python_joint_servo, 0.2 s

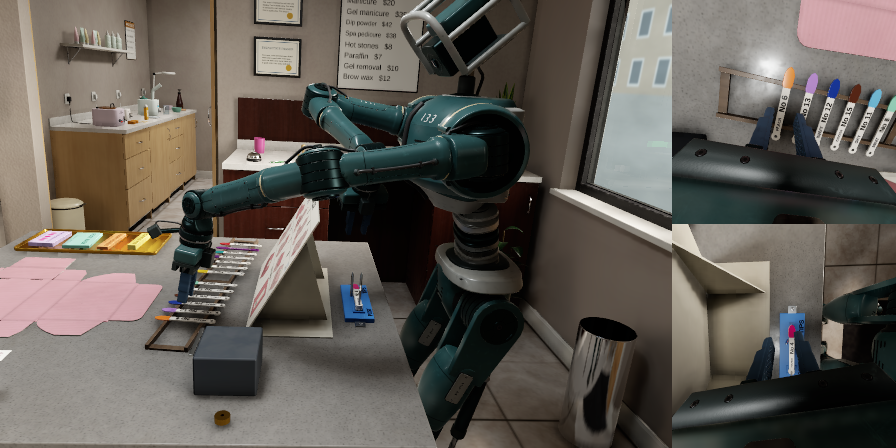R joints 102 2 -107 123 -83 91 15, 253 -39 188, 8 -37 -93, -97 -22 0, 28. L joints 83 14 -110 49 -86 60 -149, 635 134 77, 19 -3 -98, -10 -100 1, 28. Torso joints 451. Base. Camera 375 1177 547, -6 -96 -28, -100 4 5
right.servo_j([1.774, 0.033, -1.863, 2.142, -1.442, 1.592, 0.260])
right.gripper.move(0.028)
left.servo_j([1.451, 0.238, -1.912, 0.848, -1.505, 1.049, -2.598])
left.gripper.move(0.028)
torso.move(0.451)
base.move(0.000, 0.000, 0.000)

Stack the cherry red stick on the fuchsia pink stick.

right.servo_j([1.897, 0.180, -1.751, 2.279, -1.362, 1.677, 0.077])
left.servo_j([1.451, 0.238, -1.913, 0.849, -1.505, 1.049, -2.597])
